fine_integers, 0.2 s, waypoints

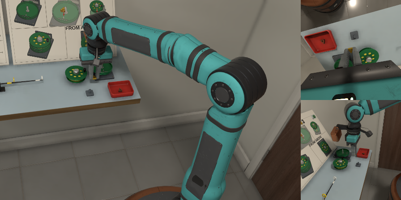R 430 427 66, 0 0 -100, -40 92 0, 13. Camera -626 282 1030, 71 -6 -70, 8 -98 16
42979,42651,6614,6336,-30745,-59,1287

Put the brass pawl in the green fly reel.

49637,41063,6198,6331,-30760,4,0
